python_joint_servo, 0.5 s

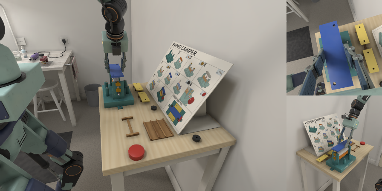R joints 9 22 22 129 45 32 62, 391 208 164, 0 51 -86, 100 -1 0, 53. Torso joints 391. Base. Camera 329 -490 399, 25 84 -49, 96 -27 2
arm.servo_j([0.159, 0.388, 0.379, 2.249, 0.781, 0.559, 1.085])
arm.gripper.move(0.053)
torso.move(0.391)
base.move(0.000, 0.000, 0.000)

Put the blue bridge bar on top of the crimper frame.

arm.servo_j([0.160, 0.399, 0.382, 2.251, 0.787, 0.550, 1.074])
arm.gripper.move(0.043)
